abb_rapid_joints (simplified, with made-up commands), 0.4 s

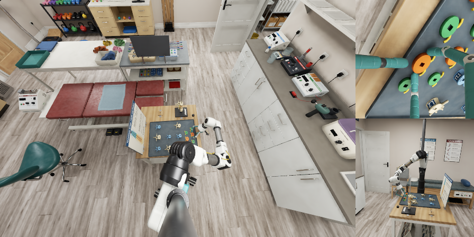R joints -48 10 68 86 -109 82 76, -8 -565 811, 33 18 -93, 81 45 38, 43, tips 0 -18 168, 28 16 200, -28 16 200. Torso joints 524. Base. Head -69 61. Camera -9 -71 2030, 17 -44 -88, -94 -35 0
MoveAbsJ [-48.2,9.8,68.2,86.2,-109.2,82.1,76.0], v10, fine, tool0;
g_MoveTo 42.7;
Set_thumb [0.0,-18.4,167.8];
Set_index [28.0,16.0,200.4];
Set_middle [-28.4,16.0,200.4];
Set_torso [524.0];
Set_base [0.0,0.0,0.0];
Set_head [-69.2,61.4];

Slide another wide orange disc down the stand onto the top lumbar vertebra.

MoveAbsJ [-48.7,10.0,68.6,87.2,-108.9,82.7,76.8], v10, fine, tool0;
g_MoveTo 26.4;
Set_index [22.6,13.5,199.7];
Set_middle [-21.4,13.0,199.5];
Set_base [0.0,-0.1,0.0];
